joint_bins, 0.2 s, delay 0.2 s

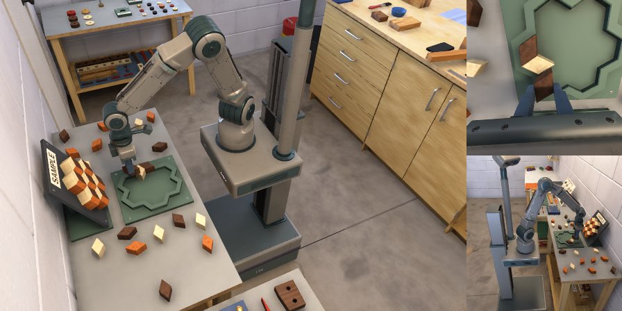R joints -36 21 -35 115 16 48 -9, 492 54 84, 0 0 -100, -3 100 0, 30. Torso joints 481. Base. Camera 532 963 993, -31 -64 -71, -91 42 2

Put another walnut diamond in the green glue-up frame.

128 128 128 128 128 128 128 45 128 128 128 128
